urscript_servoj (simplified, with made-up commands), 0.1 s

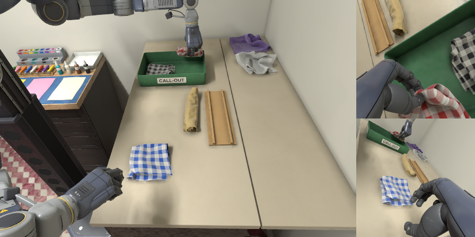R joints 87 36 -48 87 -91 106 111, 377 -359 123, 11 34 -93, 52 78 35, 38, tips 15 20 124, 24 73 126, 7 73 125, -10 40 66, -21 39 60. L joints 40 79 -77 37 86 -87 -85, 584 398 102, -7 40 -91, -16 90 41, 0, tips 14 -37 125, 23 -52 125, 6 -52 124, -10 -43 56, -22 -42 51. Torso joints 707. Base. Camera 602 -631 641, -8 71 -70, 100 4 -7
right: servoj([1.5249, 0.6336, -0.8413, 1.5215, -1.5896, 1.8421, 1.9358])
right: rq_move(154)
right: set_thumb([0.015, 0.020, 0.124])
right: set_index([0.024, 0.073, 0.126])
right: set_middle([0.007, 0.073, 0.125])
right: set_ring([-0.010, 0.040, 0.066])
right: set_little([-0.021, 0.039, 0.060])
left: servoj([0.7031, 1.3773, -1.3501, 0.6417, 1.5040, -1.5199, -1.4898])
left: rq_move(254)
left: set_thumb([0.014, -0.037, 0.125])
left: set_index([0.023, -0.052, 0.125])
left: set_middle([0.006, -0.052, 0.124])
left: set_ring([-0.010, -0.043, 0.056])
left: set_little([-0.022, -0.042, 0.051])
set_torso([0.707])
set_base([0.000, 0.000, 0.0000])

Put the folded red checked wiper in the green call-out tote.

right: set_middle([0.006, 0.074, 0.125])
left: servoj([0.6979, 1.3698, -1.3465, 0.6480, 1.5037, -1.5172, -1.4800])
left: rq_move(255)
left: set_thumb([0.017, -0.057, 0.117])
left: set_index([0.021, -0.044, 0.122])
left: set_middle([0.005, -0.044, 0.121])
left: set_ring([-0.010, -0.043, 0.055])
